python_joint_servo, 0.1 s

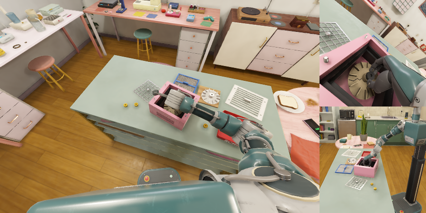R joints 34 38 -58 113 11 -94 84, 503 -133 68, 1 1 -100, 88 -47 0, 22, tips 15 28 124, 24 67 125, 6 64 124, -10 40 61, -21 40 55. Torso joints 760. Base. Head -5 58. Camera 121 -9 666, 53 -4 -85, -9 -100 0
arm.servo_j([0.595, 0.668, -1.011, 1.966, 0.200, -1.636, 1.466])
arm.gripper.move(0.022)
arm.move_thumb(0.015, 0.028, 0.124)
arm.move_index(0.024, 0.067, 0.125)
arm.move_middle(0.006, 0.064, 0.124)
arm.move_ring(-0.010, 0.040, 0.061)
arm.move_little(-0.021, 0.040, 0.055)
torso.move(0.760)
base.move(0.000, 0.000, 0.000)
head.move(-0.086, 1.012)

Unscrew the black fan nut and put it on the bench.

arm.servo_j([0.612, 0.810, -1.041, 2.003, 0.336, -1.299, 1.146])
arm.gripper.move(0.007)
arm.move_thumb(0.016, 0.034, 0.123)
arm.move_index(0.023, 0.062, 0.124)
arm.move_middle(0.006, 0.063, 0.124)
arm.move_ring(-0.010, 0.040, 0.059)
arm.move_little(-0.021, 0.040, 0.053)
head.move(-0.084, 1.009)
